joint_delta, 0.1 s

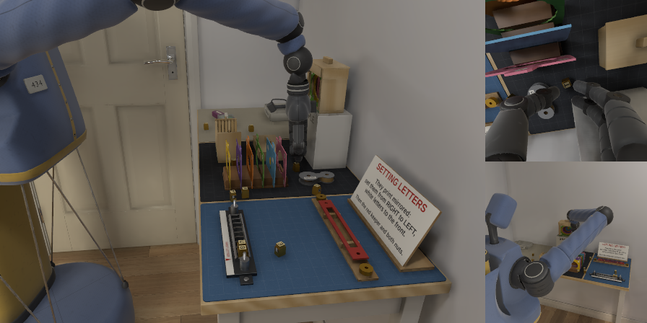R joints 111 15 -116 83 -69 19 71, 888 -10 64, 7 3 -100, 5 100 3, 23, tips 0 -23 176, 15 22 178, -15 22 178. Torso joints 535. Base. Camera 792 -1012 481, -6 91 -41, 100 7 0

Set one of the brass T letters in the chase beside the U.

R492498498494504495497499t500501500i500500500m500500500 B500500500
